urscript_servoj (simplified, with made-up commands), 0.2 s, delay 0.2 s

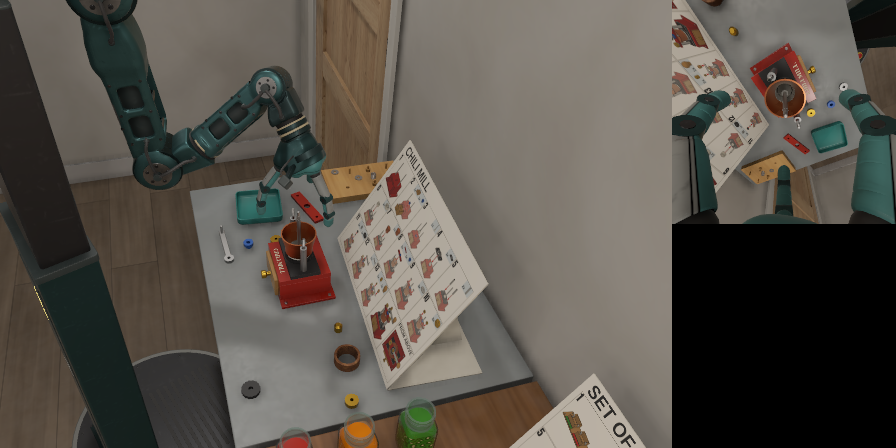R joints 26 -1 132 -31 -103 -141, 319 -176 217, 1 2 -100, -18 98 2, 138, tips 0 -76 153, 68 39 153, -68 39 153. Torso joints 830. Base. Camera -202 -985 1025, 45 59 -67, 81 -58 3
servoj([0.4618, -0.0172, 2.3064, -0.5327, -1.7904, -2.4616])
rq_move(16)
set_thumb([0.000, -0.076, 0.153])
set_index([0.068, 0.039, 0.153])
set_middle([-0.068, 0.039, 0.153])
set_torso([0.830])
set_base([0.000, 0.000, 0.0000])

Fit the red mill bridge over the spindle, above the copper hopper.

servoj([0.3347, 0.0335, 2.1992, -0.5581, -1.7770, -2.3727])
rq_move(64)
set_thumb([0.000, -0.066, 0.153])
set_index([0.053, 0.031, 0.153])
set_middle([-0.053, 0.031, 0.153])
set_base([0.000, 0.000, 0.0002])
